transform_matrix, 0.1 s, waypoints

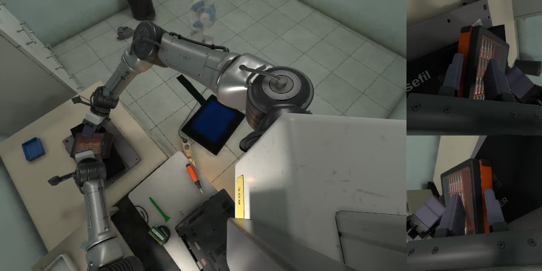R 671 -290 83, 53 65 -55, 14 -71 -69, 30. L 659 -178 84, 70 -44 -57, 8 -74 67, 32. Base. Camera 164 -56 728, 3 -36 -93, -100 -7 0
right matrix: 0.839 0.137 0.526 0.671 -0.289 -0.707 0.646 -0.290 0.460 -0.694 -0.554 0.083; gripper: 0.030
left matrix: 0.714 0.085 0.695 0.659 0.512 -0.740 -0.436 -0.178 0.478 0.667 -0.572 0.084; gripper: 0.032
base: 0.000 0.000 0.000

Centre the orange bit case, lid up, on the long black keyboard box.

right matrix: 0.844 0.138 0.518 0.673 -0.295 -0.687 0.664 -0.295 0.448 -0.713 -0.540 0.086; gripper: 0.038
left matrix: 0.721 0.076 0.688 0.654 0.520 -0.716 -0.466 -0.176 0.457 0.694 -0.556 0.089; gripper: 0.038
